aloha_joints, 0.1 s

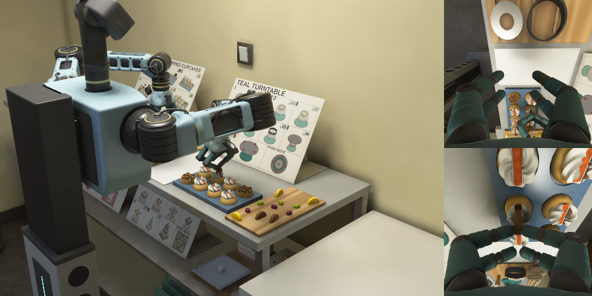R joints 94 13 -108 85 101 -58 -111, 471 59 60, 1 27 -96, -100 0 -1, 7, tips 19 -11 109, 19 12 108, -19 10 108, -19 -10 108. L joints 112 66 -106 119 -81 89 52, 412 255 165, 0 0 -100, 100 0 0, 43, tips 19 30 131, 19 -30 131, -19 -30 131, -19 29 131. Torso joints 709. Base. Camera -552 -1180 774, 60 70 -37, 76 -65 -1
[1.947, 1.151, -1.857, 2.084, -1.415, 1.548, 0.904, 0.39, 0.019, 0.030, 0.131, 0.019, -0.030, 0.131, -0.019, -0.030, 0.131, -0.019, 0.029, 0.131, 1.643, 0.218, -1.884, 1.479, 1.767, -1.020, -1.944, 0.06, 0.019, -0.011, 0.109, 0.019, 0.012, 0.108, -0.019, 0.010, 0.108, -0.019, -0.010, 0.108, 0.709, 0.000, 0.000, 0.000]

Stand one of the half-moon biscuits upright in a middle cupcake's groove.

[1.946, 1.152, -1.857, 2.084, -1.415, 1.547, 0.904, 0.39, 0.019, 0.030, 0.131, 0.019, -0.030, 0.131, -0.019, -0.029, 0.131, -0.019, 0.029, 0.131, 1.637, 0.214, -1.878, 1.470, 1.776, -1.026, -1.958, 0.05, 0.019, -0.011, 0.108, 0.019, 0.011, 0.108, -0.019, 0.010, 0.108, -0.019, -0.010, 0.108, 0.709, 0.000, 0.000, 0.000]
